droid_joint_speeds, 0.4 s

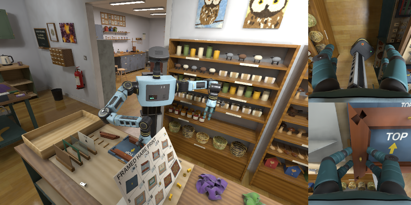R joints 51 42 -62 108 -117 98 13, 438 -157 78, 0 0 -100, -71 -70 0, 28, tips 19 -22 130, 19 22 131, -19 22 131, -19 -22 130. L joints 96 99 -82 132 -81 101 -14, 318 369 239, 0 0 -100, 67 -74 0, 112, tips 19 66 131, 19 -66 131, -19 -66 131, -19 66 131. Torso joints 748. Base. Camera 1172 -297 787, -88 22 -42, 23 97 4

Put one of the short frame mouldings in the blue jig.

[-0.01, -0.04, -0.05, -0.11, -0.01, -0.01, -0.06, 0.88, 0.000, 0.000, 0.000, 0.000, 0.000, 0.000, 0.000, 0.000, 0.000, 0.000, 0.000, 0.000, 0.00, 0.00, 0.00, 0.00, 0.00, 0.00, 0.00, 0.00, 0.000, 0.000, 0.000, 0.000, 0.000, 0.000, 0.000, 0.000, 0.000, 0.000, 0.000, 0.000, 0.000, 0.000, 0.000, 0.000]
